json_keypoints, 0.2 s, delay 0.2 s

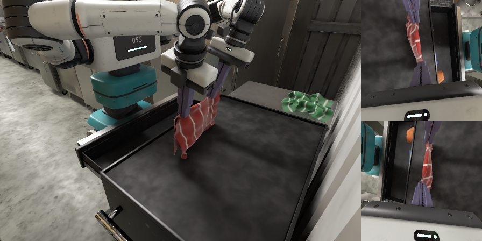R 484 -144 1105, -24 21 -95, 97 0 -24, 2. L 485 9 1106, -24 -21 -95, -97 0 25, 2. Base. Camera 780 -538 1382, -52 67 -53, 79 61 0
{"right": {"points": [512.6, -169.1, 1218.9, 473.6, -143.6, 1107.8, 495.2, -143.7, 1102.4]}, "left": {"points": [514.3, 33.8, 1219.2, 474.5, 8.6, 1108.3, 496.2, 8.5, 1102.8]}, "base": [0.0, 0.0, 0.000]}

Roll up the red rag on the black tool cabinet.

{"right": {"points": [523.7, -165.1, 1232.6, 494.2, -140.3, 1118.4, 514.0, -140.4, 1115.1]}, "left": {"points": [525.3, 38.3, 1233.2, 492.5, 13.5, 1119.7, 517.6, 13.4, 1115.3]}}
